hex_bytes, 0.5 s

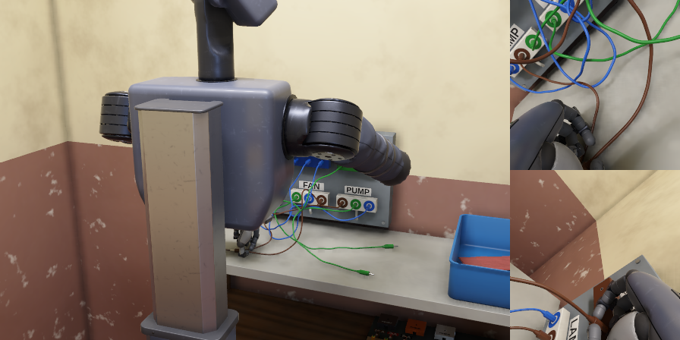R 49 466 1677, -21 91 36, -83 -36 44, 0, tips 18 36 106, 19 56 109, 7 45 62, -10 44 56, -22 42 51. L -31 677 1471, -6 100 7, -42 3 -91, 8, tips 18 -31 106, 18 -64 107, 6 -44 74, -10 -41 66, -22 -39 59. Base. Camera 673, 0 28 96, 100 2 0

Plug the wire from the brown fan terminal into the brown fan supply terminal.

800800800800800800FFF7F880280C8008008008008008008008008008008008007747F880D800800800E84800800800800800800800800800800800800800800800800800800
